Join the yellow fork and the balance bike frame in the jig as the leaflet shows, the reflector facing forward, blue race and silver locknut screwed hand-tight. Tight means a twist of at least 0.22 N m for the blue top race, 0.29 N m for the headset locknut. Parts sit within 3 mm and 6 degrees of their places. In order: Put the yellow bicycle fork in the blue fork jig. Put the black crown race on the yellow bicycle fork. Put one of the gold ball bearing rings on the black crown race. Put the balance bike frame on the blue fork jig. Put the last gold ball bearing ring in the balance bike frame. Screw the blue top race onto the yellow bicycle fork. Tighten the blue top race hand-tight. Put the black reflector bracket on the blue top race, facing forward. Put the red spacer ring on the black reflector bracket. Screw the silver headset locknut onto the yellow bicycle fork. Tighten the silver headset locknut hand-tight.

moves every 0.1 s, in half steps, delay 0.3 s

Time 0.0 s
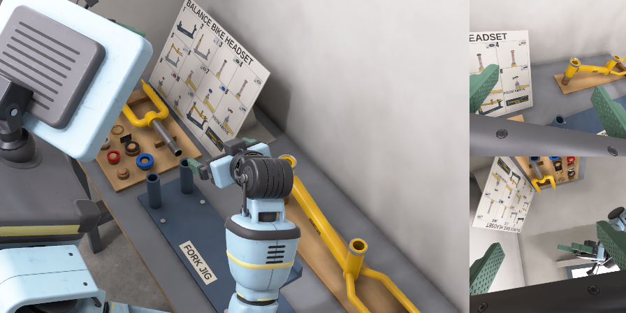C547 R495728465462552576411502454110e504757375 L451723539592539505506499400110e343746564

hold
R500494500e502490496 L500494500
R500480500e503472488 L500480500e506492500
R500462498e503452484 L498462500e512482497
R498450498500500498500e501440486 L498450498500500498500e512470497
R498446500e501438490 L500446498e512462499
R500454500e497448490 L500454500e510464497
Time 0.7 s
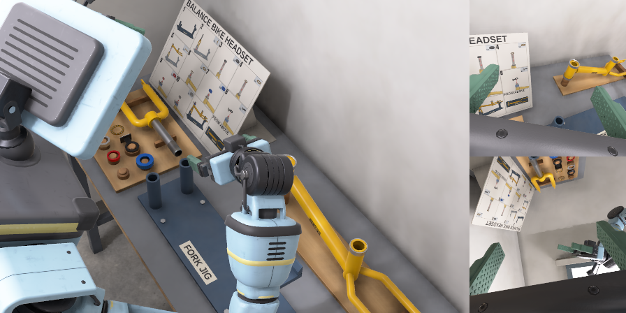C547 R495725465462552576411503454110e504754374 L451721539592539505506499400110e344745564

R500458500e495450490 L500458500e506464496
R500458500e495450490 L500460500e502464496
R500462500e493454490 L500462500e502466496
R502474502e491458487 L500472502e499472492
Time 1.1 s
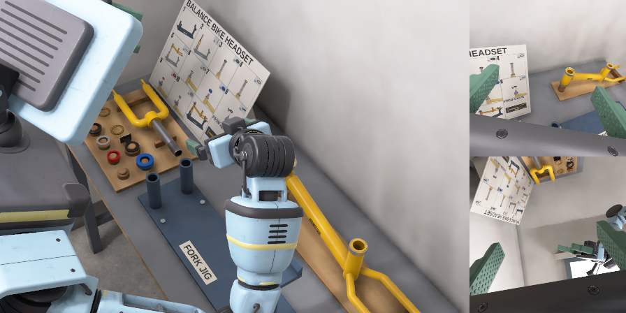C547 R495713465462552576411503454110e504741372 L451708539592538505506499400110e347738563

R502490502500500502500e489470485 L502488502500500502500e493482490
R502502500e493488490 L502502502e498494494
hold
hold
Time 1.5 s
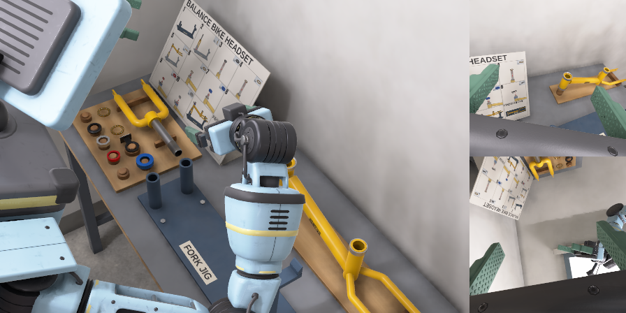C547 R495706465462552576411503454110e503730369 L451701539592538505506499400110e347730562

hold
hold
B500498505
B500493518
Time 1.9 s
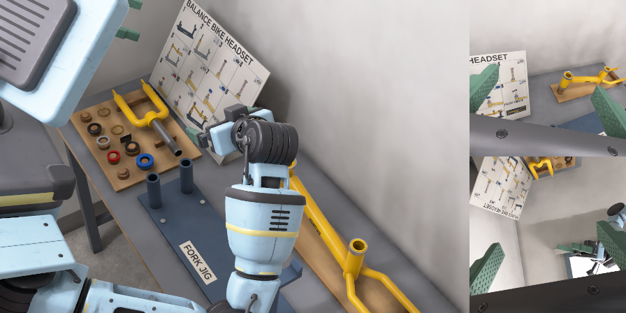C547 R495706465462552576411502454110e502729368 L451702540592539505505499400110e346730561

B500486535
B499479550
B499475559
B500475561
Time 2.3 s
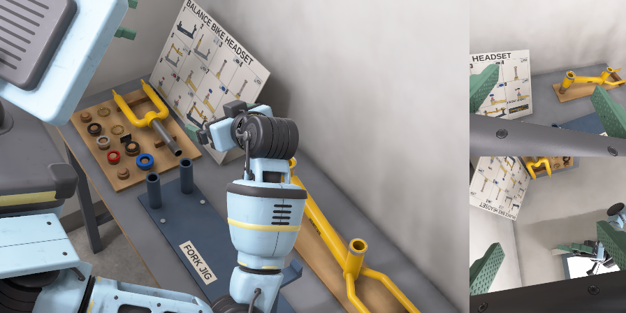C547 R494706468459552575413502450110e504729370 L447702541592539508509499400110e344730559

B500478556
B500483543
B500489527
hold
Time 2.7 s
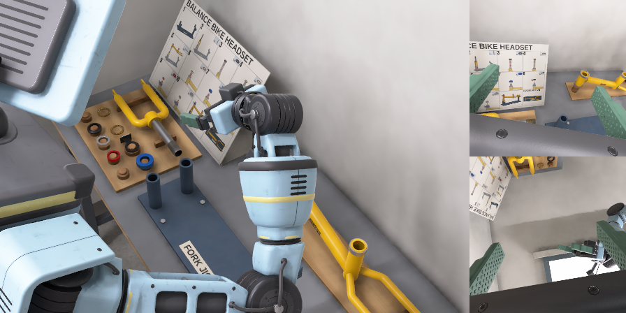C547 R490706478446552566423502436110e516729383 L431701541589539524527499404110e326730543

hold
hold
hold
hold
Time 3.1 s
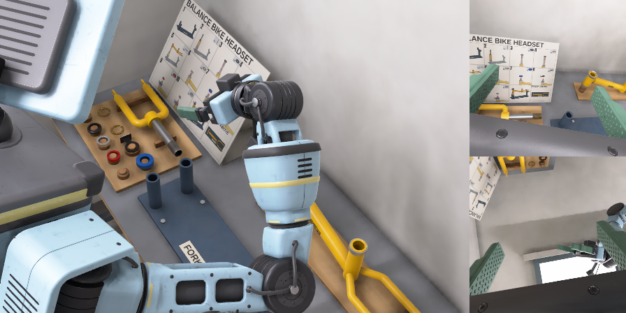C547 R488706482442552562428502430110e522729392 L425701541587539531533499406110e318730533

R482528501501500484500 L508524505509500511494
R462556505500500468500 L515548513520500525487
R454564505499500464500 L517556517522502528500
R456562505499500464500 L517556517522502528494
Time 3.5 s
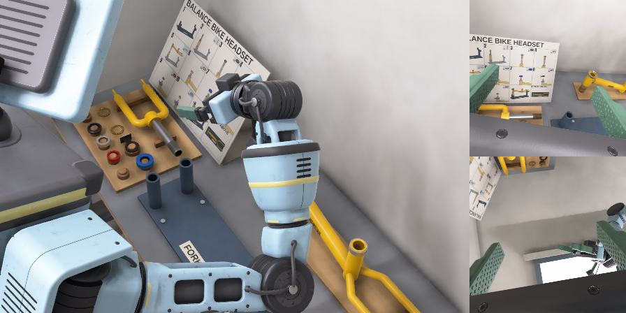C547 R487707482443553563428504431110e521729391 L425702542587539531533501406110e318730533

R458562503497500464500 L517556515520502529500
R458562503497498464500 L517554515520504531494
R458562503495496464500 L517554515520504531500
R460558503497492462500 L517556515518504531494
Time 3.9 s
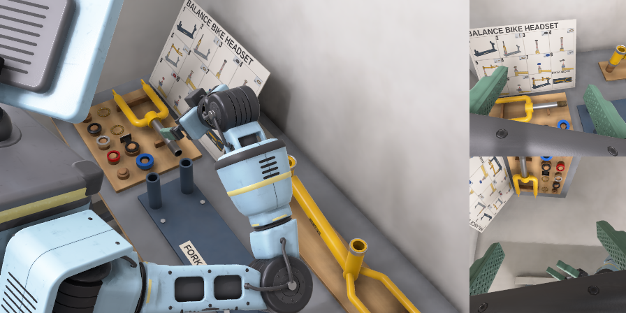C547 R478721484460567562432523431110e521730392 L429715545577551537529523407091e322730535

R476534502509468453500 L515556515516506531500
R492512501518440447500 L515554513516506531495
R500500500520426444500 L517552513514506531500
R502498500520424442500 L517554513514508531496
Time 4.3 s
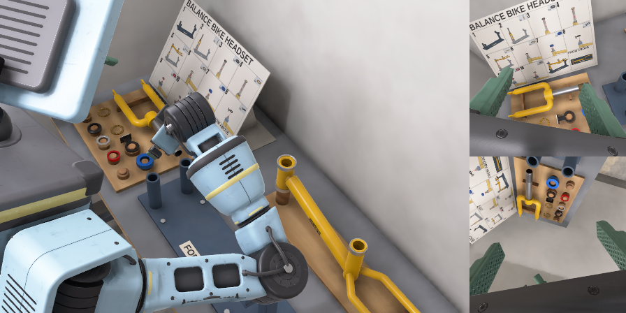C547 R469734484477577559446540426110e519730397 L433727548565563543518542411079e330731537

R502500500522424442500 L517556513514510531500
R500500500522424442500 L515554515513510533496
R500500498522424442500 L515554513511508533500
R498504500520430444500 L517552513510510531497
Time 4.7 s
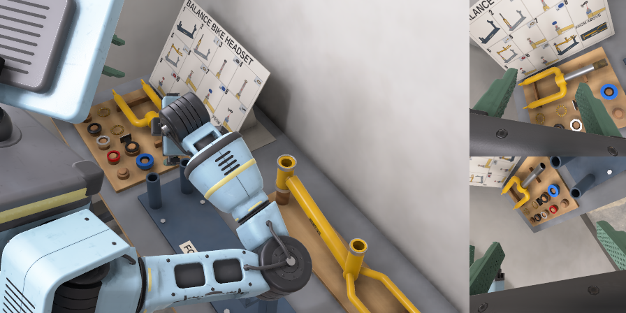C547 R469734485478578559514562423110e521727397 L436739551552571547500555416070e338733539

R482526501509454453500 L517554513508510531500
R464550503497480460500 L515552515509510533500
R456560503491494465500 L513554513507512534500
R458562503489496465500 L515552513507512534497
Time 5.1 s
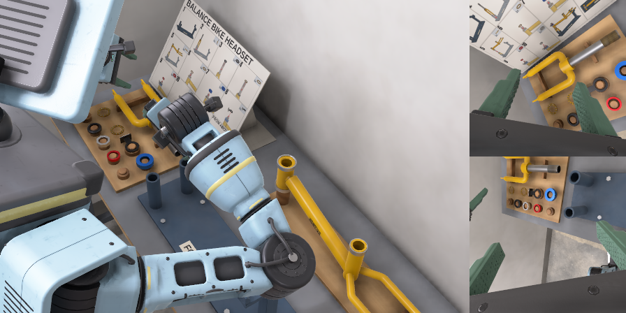C547 R468736484480579558573552455110e522723396 L440751554537578550479559422063e347734539

R458560501489496465500 L515552511505512534500
R458560501487496467500 L515552513504512532500
R458560501485494467500 L515552513502512532500
R460556501486494469500 L515552511501514534500e546482499
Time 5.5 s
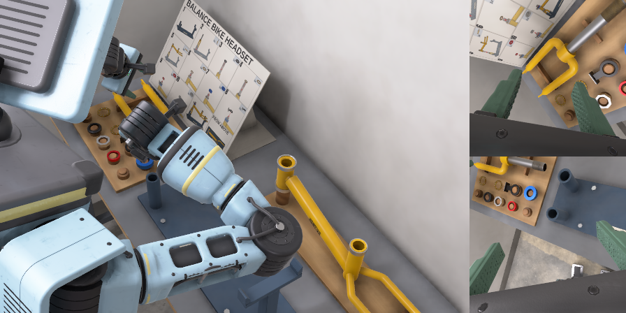C547 R459749485499586552587526458110e518723408 L443763557520583552457555428060e356735539

R476532502493496482500 L517552511500514532500e548480498
R492510501498498494500 L517550513498512532500
L517552509496512532500
L517550511496514532500
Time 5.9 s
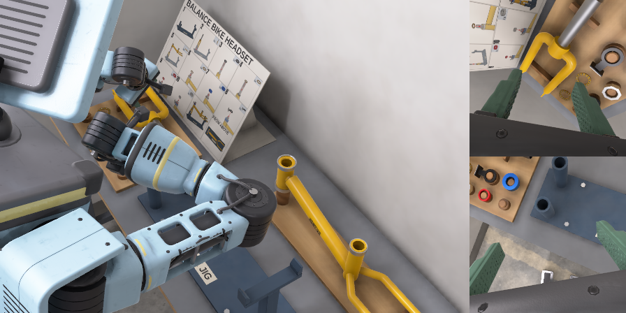C547 R450761486518588544592501461110e508723424 L446775560503585552438542434060e366733538

L515552511494514533500
L515550511494514533500
L515550511494512533500
L515548511492512529500
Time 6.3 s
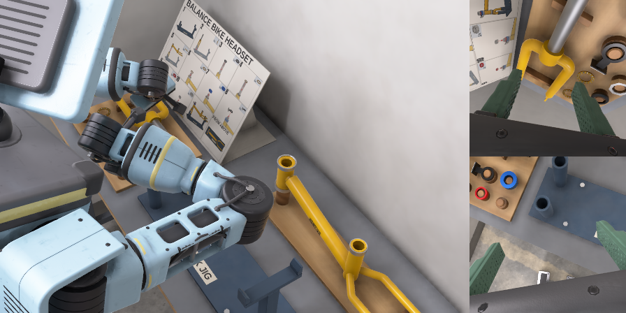C547 R450762486519588543592499461110e507723426 L450787563486585550423522441060e378733535

L510528505495508516500
L502508502
L498500500500500500500
hold
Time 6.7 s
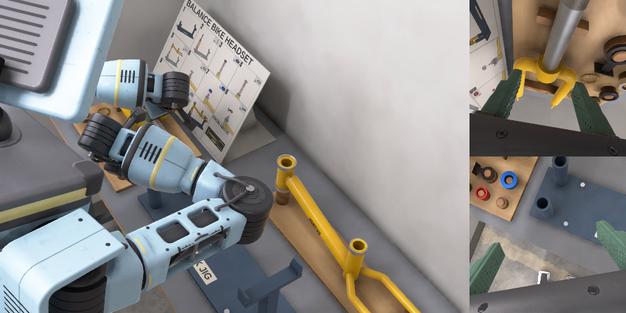C547 R450762486519588543592500461110e507723426 L453797565471583547415501447060e393734527

L500504500
L492526507
L485548513
R500500500 L485552511
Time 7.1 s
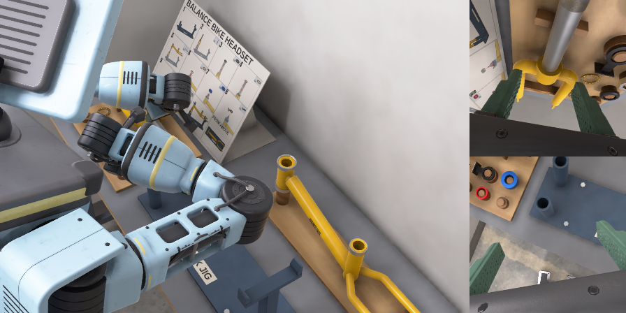C547 R450762486518588543592500461110e507723426 L453797565471583548415500448060e395734526

L494542506
L498536504
L498532506
L498522504
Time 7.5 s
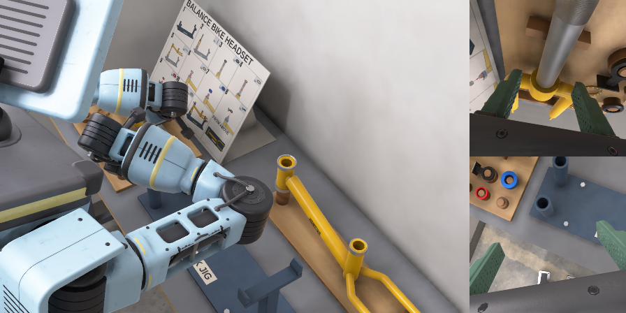C547 R450762486518588543592500461110e507723426 L450807567471583547415500448060e394737525

L498512500
hold
L500500500
L500500500500500500460
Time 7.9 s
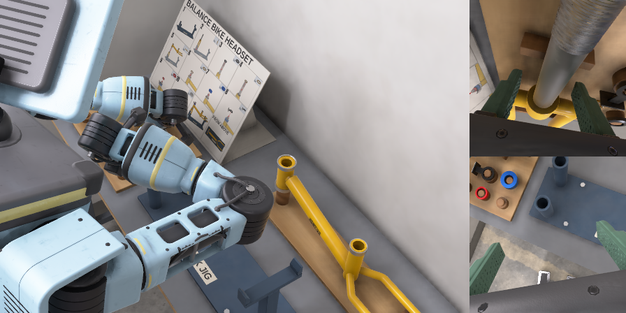C547 R450762485518588543592500461110e507723426 L450812568471583548415500448060e396740522

L500500500500500500460
L500500500500500500460
L500500500500500500461
hold
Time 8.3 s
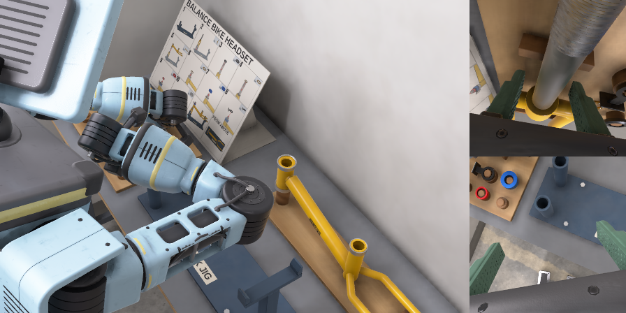C547 R450762485518588543592500461110e507723426 L450813568471583548415500448046e396740522

hold
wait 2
L500488500
L500474500
L500446502500500500500
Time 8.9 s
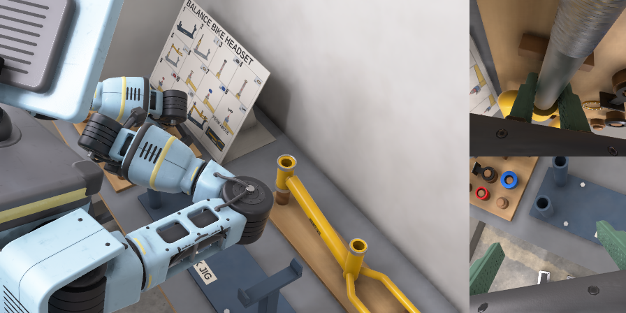C547 R450762485518588543592500461110e507723426 L450813568471583548415500448025e396740522

L502424496500500500500
L505408484494500494500
L510406469483500489500
L511406459477500486500e470472526
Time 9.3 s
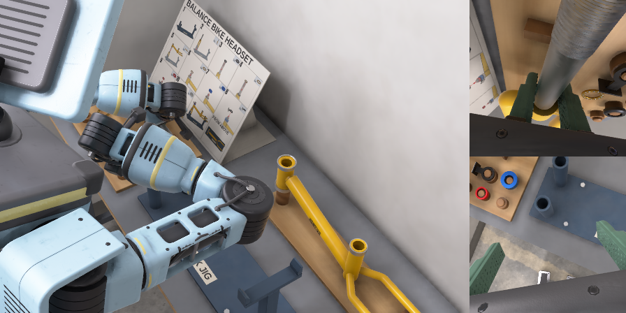C547 R450762486518588543592500461110e507723426 L450805568472584547415500448025e394738525

L512408451473500484500
L512410449471500482500
L514408447470500480500
L514408447470500480500e481464519
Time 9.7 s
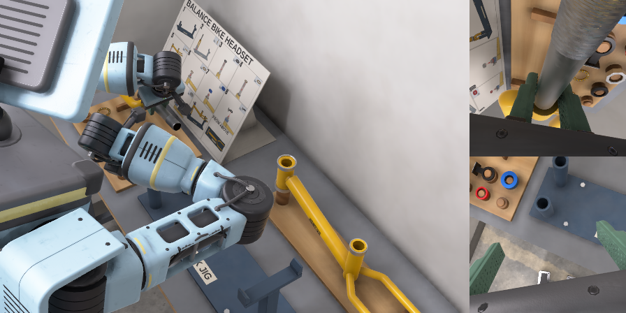C547 R450761486518588543592500461110e507723426 L452786560480592534415501448025e387731532

L514410447469502482500e483452519
L514416447469502482500e485456515
L514422447470500480500e487472511
L514432447470500480500e488492505
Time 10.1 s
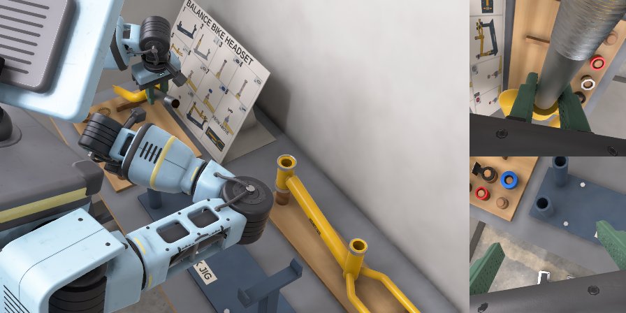C547 R450762486518588543592500461110e507723426 L454769550493599514415501447025e382725536

L512438447468500480500e490498503
L512446447468500480500
L514456447470500480500
L514466449470500480500
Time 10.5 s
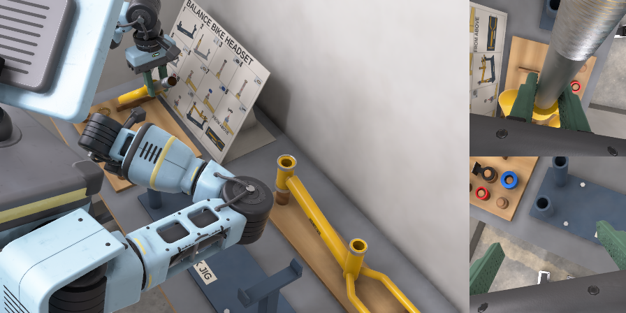C547 R450761486518588543592500461110e507723426 L458751537509599486415501447025e379719539

L512470449469500482500
L512474449469500482500
L512478449470500480500
L510480449470500480500
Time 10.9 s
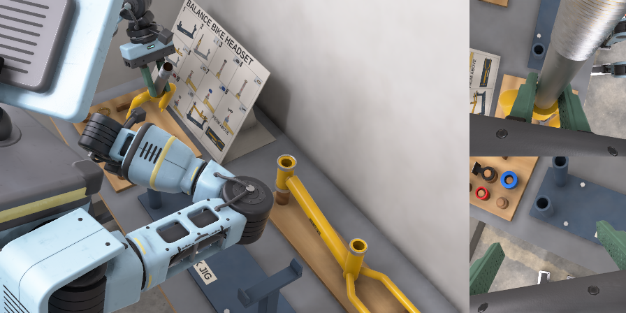C547 R450762486518588543592500461110e507723426 L461743526524590464416501447025e376722539

L510478451471500482500
L509480457473500484500
L507482463477500486500
L506488475483500489500
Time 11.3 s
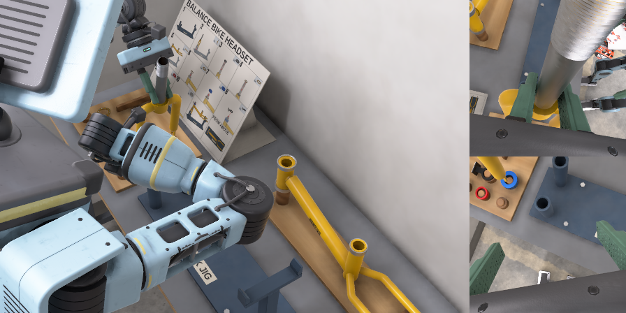C547 R450762486518588543592500461110e507723426 L463739514536574444416500446025e374729538

L503492486489500493500
L501494492
hold
L500498500
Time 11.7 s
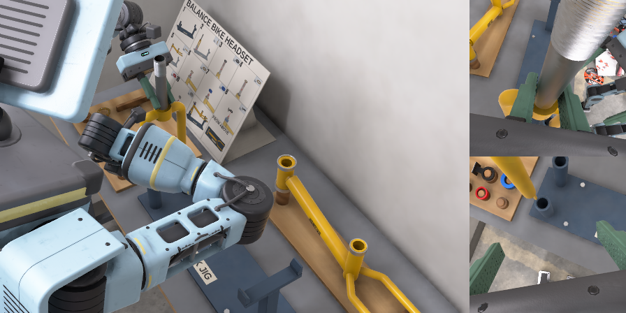C547 R450762486518588543592500461110e507723426 L465736507543561433416500446025e372735536

hold
L500500500
L502510500496498498500
L504520500494498498500
L502514500494498500500
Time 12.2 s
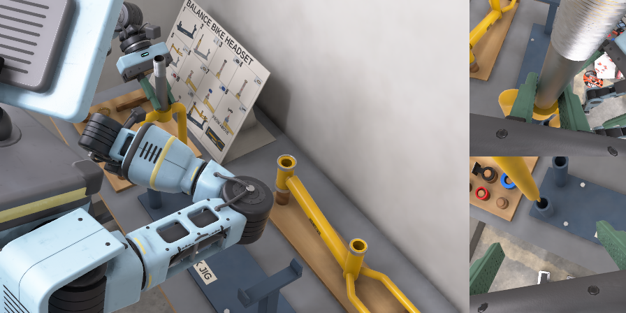C547 R450762486518588543592500461110e507723426 L465735507543560433416500446025e372736536

hold
hold
L500508502502502498500
L502518504
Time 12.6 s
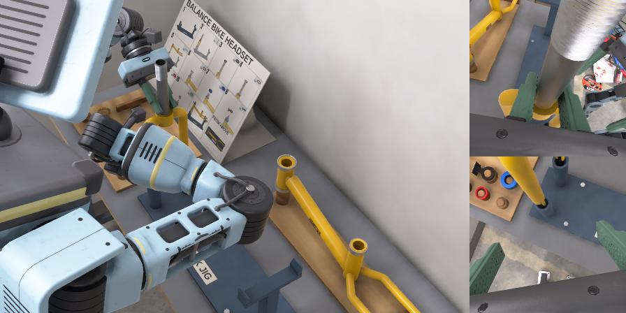C547 R450762486518588543592500461110e507723426 L466739507544557431417498445025e371738535

L502520502
L500514500
L498512500
L498512500
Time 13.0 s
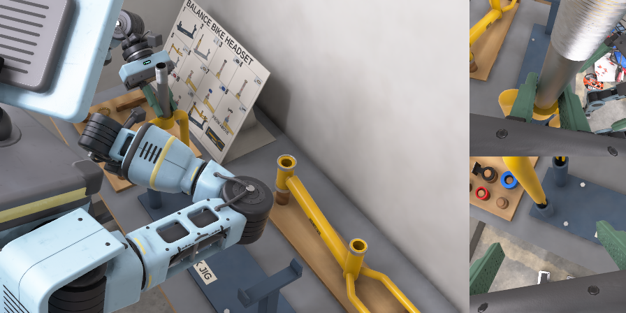C547 R450762486518588543592500461110e507723426 L466741507544557431416500446025e371739534

hold
hold
hold
hold
